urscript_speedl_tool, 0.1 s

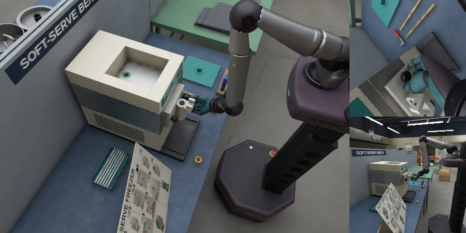R 94 933 719, -94 2 35, 14 94 31, 20, tips 11 23 124, 19 71 125, 6 45 70, -10 42 62, -21 41 56. Base. Camera 1188, 3 83 55, 100 -4 0

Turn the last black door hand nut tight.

speedl(in_tool([0.000, 0.000, 0.000, 0.00, 0.00, 0.00]), a=5)
rq_move(232)
set_thumb([-0.017, 0.029, 0.000])
set_index([0.022, -0.022, 0.001])
set_middle([0.000, 0.000, 0.000])
set_ring([0.000, 0.000, 0.000])
set_little([0.000, 0.000, 0.000])
set_base([0.000, 0.000, 0.00])
